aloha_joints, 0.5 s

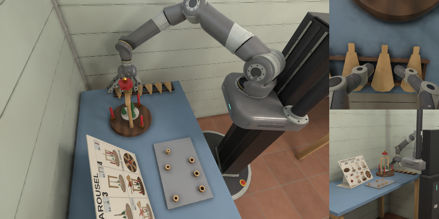R joints 47 70 41 74 -54 65 -36, 665 -219 29, -1 18 -98, 97 25 4, 42, tips 0 -34 176, 30 124 157, 0 31 178, -30 124 157. Torso joints 775. Base. Camera 473 573 774, -4 -65 -76, -100 -1 6
[0.828, 1.214, 0.719, 1.287, -0.949, 1.130, -0.631, 0.27, 0.000, -0.034, 0.176, 0.030, 0.124, 0.157, 0.000, 0.031, 0.178, -0.030, 0.124, 0.157, 0.775, 0.000, 0.000, 0.000]

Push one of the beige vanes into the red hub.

[0.826, 1.221, 0.715, 1.283, -0.949, 1.124, -0.631, 0.20, 0.000, -0.028, 0.176, 0.030, 0.124, 0.157, 0.000, 0.025, 0.178, -0.030, 0.125, 0.157, 0.775, 0.000, 0.000, 0.000]
